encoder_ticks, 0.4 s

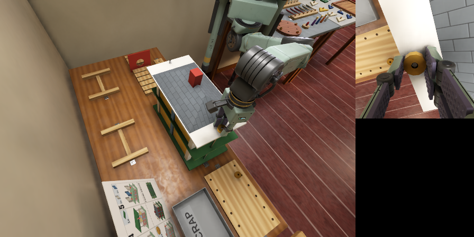R joints -31 116 84 64 68 106 28, 810 -50 302, 0 0 -100, -91 -41 0, 27. Torso joints 610. Base. Camera 1119 -164 771, -54 -7 -84, -23 97 7
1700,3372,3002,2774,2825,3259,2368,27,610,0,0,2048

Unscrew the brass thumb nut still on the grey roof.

1699,3405,3058,2768,2772,3229,1797,22,610,0,0,2048
